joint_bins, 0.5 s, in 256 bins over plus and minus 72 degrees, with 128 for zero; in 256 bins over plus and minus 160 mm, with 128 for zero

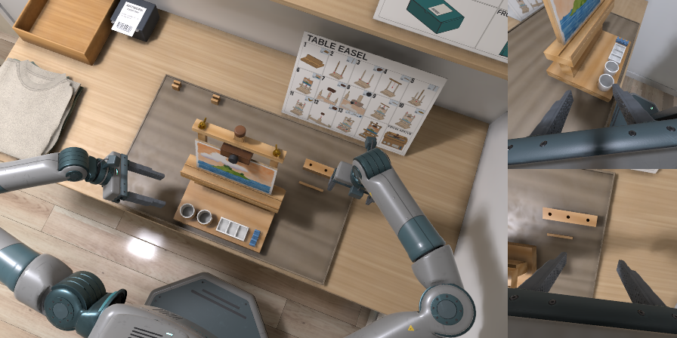R joints 116 39 -116 96 -71 79 47, 630 -244 157, 0 0 -100, 7 -100 0, 101. L joints 118 88 -122 140 107 -44 -9, 411 250 127, 23 -68 -70, -81 -53 25, 80. Torso joints 614. Camera 235 -135 1455, 25 12 -96, 43 -90 0

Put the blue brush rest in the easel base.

128 128 128 128 128 128 128 202 128 129 128 128 127 128 128 159 128
